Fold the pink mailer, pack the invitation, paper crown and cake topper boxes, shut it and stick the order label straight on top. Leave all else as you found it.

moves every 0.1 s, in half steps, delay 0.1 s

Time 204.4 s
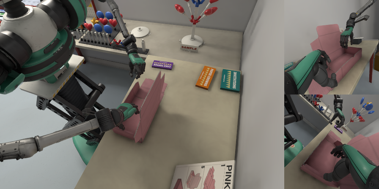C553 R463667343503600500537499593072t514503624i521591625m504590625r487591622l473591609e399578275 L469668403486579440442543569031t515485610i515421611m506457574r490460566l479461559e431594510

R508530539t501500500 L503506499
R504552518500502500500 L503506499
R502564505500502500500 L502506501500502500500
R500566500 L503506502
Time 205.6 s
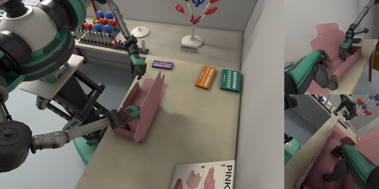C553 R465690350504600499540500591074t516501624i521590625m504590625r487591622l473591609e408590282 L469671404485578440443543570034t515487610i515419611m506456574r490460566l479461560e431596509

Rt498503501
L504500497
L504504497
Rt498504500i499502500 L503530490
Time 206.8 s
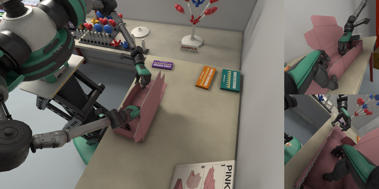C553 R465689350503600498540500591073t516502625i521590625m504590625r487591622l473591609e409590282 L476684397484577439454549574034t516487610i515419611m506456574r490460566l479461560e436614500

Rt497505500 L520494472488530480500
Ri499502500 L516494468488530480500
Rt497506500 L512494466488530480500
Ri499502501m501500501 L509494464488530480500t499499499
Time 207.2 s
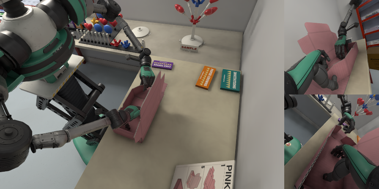C553 R465689350503600498540500591073t516502624i521590625m504591625r487591622l473591609e408590282 L479682391481575436478560577035t516487610i515419611m506456574r490460566l479461560e441619493

R497524496 L503494465488530480500
Rt496506501 L497496461488532480500
L492496457488532480500
L482498446490530481500
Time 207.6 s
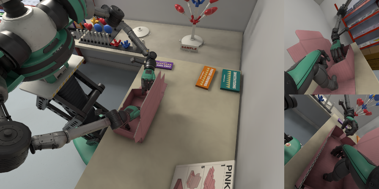C553 R465689350503600499541500591073t515502625i521590626m504591626r487591622l473591609e408590282 L479681384478572435504568573034t515487609i515419611m506456574r490460566l479461560e445624484

Rt499505500i500503500 L471500438494530483500
Rt500511500i500499500m500498500 L455502438494526485500
Rt500518499i500495500m500496499 L443504447497520489500t500499500
Rt500522499i500492500m500494499 L432506466498510495500
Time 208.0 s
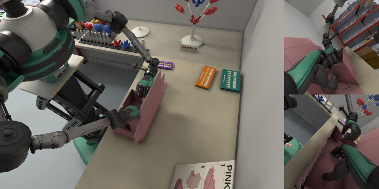C553 R465689350503600499541500591073t516502624i521590626m504590626r487591622l473591609e408590282 L471681372473572436526570567034t515487609i515419611m506456574r490460566l479461560e448628476

Rt500519500i500493500m500496500 L428504480
Rt500513500i500494500m499500500 L450504495
Rt500508500m500503500 L483502497t500500501
Rt499504500i499496500 L522500501
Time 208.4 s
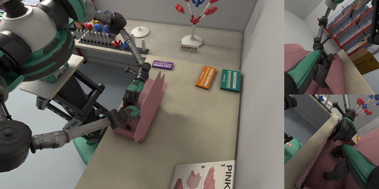C553 R465689350503600498540500591066t516507624i522590626m504586625r487591622l473591608e409590282 L459681369473572436529569566033t513486609i515419611m506456574r490460566l479461560e446628479

Rt499502500i499498500m500502500 L549498502t502501501
Rt499500500m500502500 L565496511t502501500
Rt499499500i500499500 L562498521501498503500
Rt499498500 L558500532503490506500
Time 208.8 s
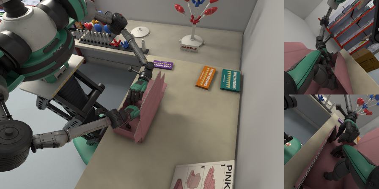C553 R465689350503600498540500592067t516507624i521590625m504589625r487591622l473591608e409590283 L468681370473572436528570566034t515486610i515419611m506456574r490460566l479461560e448628476

Ri499500500 L551500540504482509500
L542500549504476514500
L531502554507476513500t499500500
Rt499498501 L531500559514488503500
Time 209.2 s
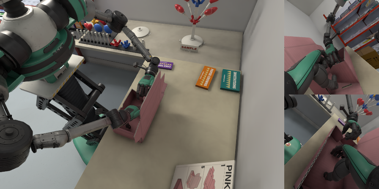C553 R465689350503600498540500592067t516507624i521589625m504590625r487591622l473591608e409590283 L477680379476572435515569570034t516487609i515419611m506456574r490460566l479461560e446625482

L536498559521502491500
Ri500501500 L543494559527512485500
Rt500497500m500501500 L541496558529516482500
L541496558529518482500
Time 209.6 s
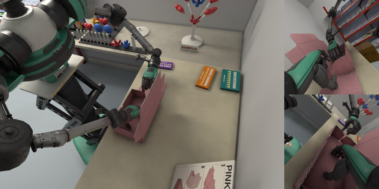C553 R465689350503600498540501592067t516507624i521589625m504590625r487591622l473591608e409589283 L484680392480582446520557580034t515486609i515419611m506456574r490460566l479461560e449617487

L539498557529516482500
L537504553530514483500
L531512547531512485500
L526522540531508485500
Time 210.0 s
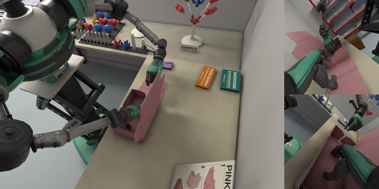C553 R465689350503600498540500592068t516507624i521589625m504590625r487591622l473591608e409590283 L492681404486593466535537586034t515486609i515419611m506456574r490460566l479461560e453611488

L520530534533504486500
L516536529536500486500
L516538525533500486500
L512526516522500489500
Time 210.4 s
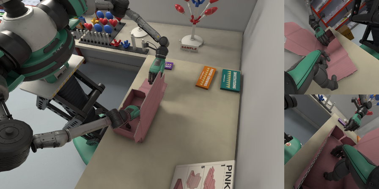C553 R465689350503600498540500592068t516507624i521589625m504590625r487591622l473591608e409590283 L495687413495599488539513591034t515486609i515419611m506456574r490460566l479461560e454608488

hold
L503502499
hold
hold
hold
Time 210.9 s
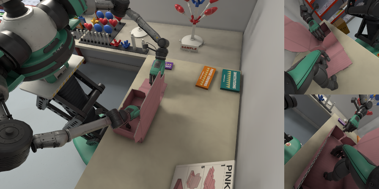C553 R465689350503600498540500592068t516507624i521589625m504590625r487591622l473591608e409590283 L496689414498600495540506592034t515486609i515419611m506456574r490460566l479461560e455608488

hold
L505502496
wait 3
L501514494
L502526492
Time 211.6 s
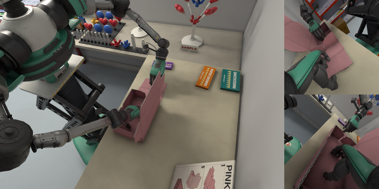C553 R465689350503600498540500592068t516507624i521589625m504590625r487591622l473591608e409590283 L497689414498600495540506592034t515486609i515419611m506456574r490460566l479461560e455609487

L501530494
L501522494
L497514489
L495508481
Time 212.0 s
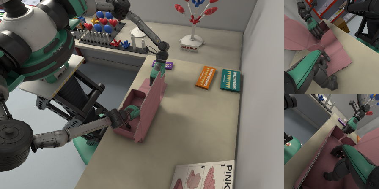C553 R465689350503600498540500592068t516507624i521589625m504590625r487591622l473591608e409590283 L497694413498600495540506592033t515486609i515420610m506456574r490460566l479461560e455611485

L490506476
L490504476504500500500
L490492476514500496500t501500500
L489480475525500491500t501498500
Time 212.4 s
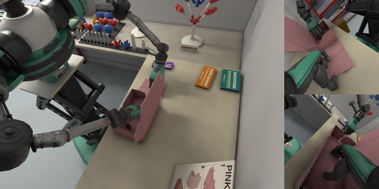C553 R465689351504600498540500592068t516506624i521589625m504590625r487591622l473591608e409590283 L496694410499600497539503592036t515489610i515420610m506456574r490460566l479461560e456610485

L488470473532500488500
L487468470533500486500t501494498
L485472466533500486500
L484478463530500487500t500493497
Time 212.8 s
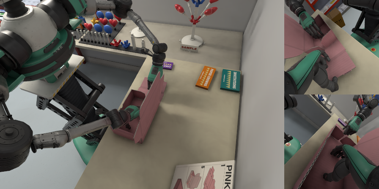C553 R465690350504600499540500591071t515502624i521588625m504591625r487591622l473591608e408590282 L494688407508598518539480590038t516491611i515419611m506456574r490460566l479461560e460606482

L482478462t500492496
L481480460499502502500t501491496
L483482461483502509500t500490495
L480486461472502514500t500489495
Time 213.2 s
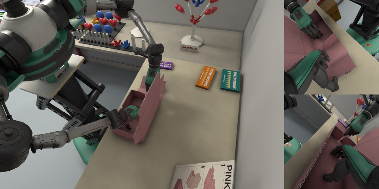C553 R465690350504600499540500591072t515501624i521587625m504591625r487591622l473591608e408590282 L493683403512596527537471588039t517492611i515419611m506456574r490460566l479461560e462605480

L481492464465500517500t499489495
L482500467462500518500t499490496
L486508472464502519500
L489510478464502519500
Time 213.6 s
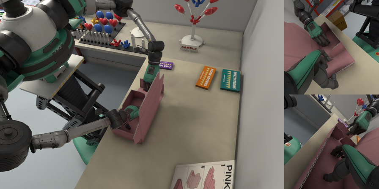C553 R465690350504600498541500591071t514503624i521588625m504591625r487591622l473591608e408590282 L489678395504600505539494592027t516480605i515419611m506456574r490460566l479461560e459607483

L493508480464500519500t500502502
L495508484464500519500t500504503
L495510484462500518500t500507504
L497512485466500515500t499509504
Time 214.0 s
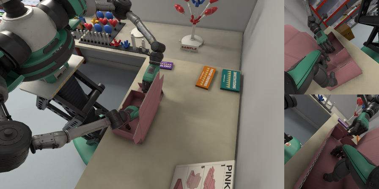C553 R465690350504600498540500591071t515503624i521588625m504591625r487591622l473591608e408590282 L487678391492598481539520590025t515477605i515419611m506456574r490460566l479461560e456611483

L499510490478500511500t499509504
L501502494t500505502
Lt500503501
Lt500502500
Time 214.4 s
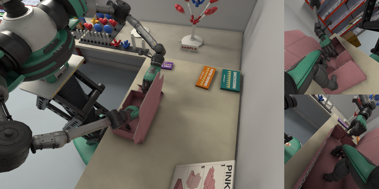C553 R465690350504600499540500591072t515502624i521587625m504591625r487591622l473591608e408590282 L486679389487594469538534586035t515488610i515419611m506456574r490460566l479461560e455614483

hold
Lt501500500
Lt501499500
L503502499503500499500t502499500
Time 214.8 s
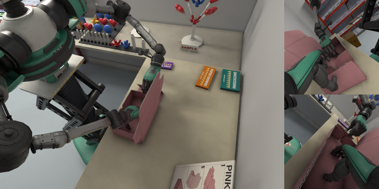C553 R465690350504600499540500591072t515502624i521587625m504591625r487591622l473591608e408590282 L486679389487594469538534586036t515489610i515419611m506456574r490460566l479461560e455614483

L504500505515500494500t502498500
L506500510526500490500t502498500
L509502517533500486500t502498500
L509506517534498485500
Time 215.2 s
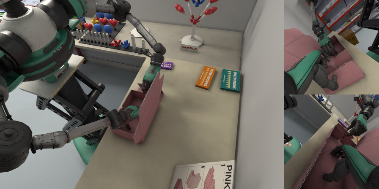C553 R465690350504600499540500591072t515502624i521587625m504591625r487591622l473591608e408590282 L487679391491598480539521590035t517487610i515419611m506456574r490460566l479461560e457610483

L511506518534498485500
L511508518533500486500t501500499
L512512520535500487500
L512516520536500486500
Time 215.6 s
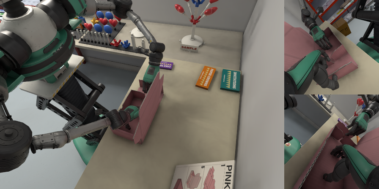C553 R465690350504600499540500591072t515502624i521587625m504591625r487591622l473591608e408590282 L489680396502600503540496592034t518487609i515419611m506456574r490460566l479461560e460607482

L513518521534500485500
L513520521531500485500
L512522523524500490500
L512512523515500494500t497500501
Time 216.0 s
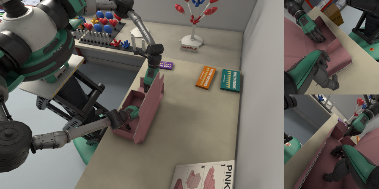C553 R465690350504600499540500591072t515502624i521587625m504591625r487591622l473591608e408590282 L492684401512596526538472588034t518487609i515419611m506456574r490460566l479461560e462606479

L512478520e502480513
L511448518494500503500
L512452516481500510500
L512472516472500514500
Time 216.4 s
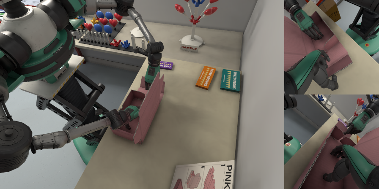C553 R465690350504600499540500591072t515502624i521588625m504591625r487591622l473591608e408590282 L493678405512596526538471588034t516487610i515419611m506456574r490460566l479461560e461602484

L514486517469500515500
L514486517467500514500
L514486517466500515500
L514486517468500516500
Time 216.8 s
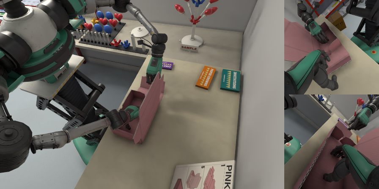C553 R465690350504600499540500591072t515502624i521588625m504591625r487591622l473591608e408590282 L495674408503600505539494592034t515487610i515419611m506456574r490460566l479461560e457601489

L514488515469500515500
L514488517467500514500
L514488517467500514500
L514488517467500514500
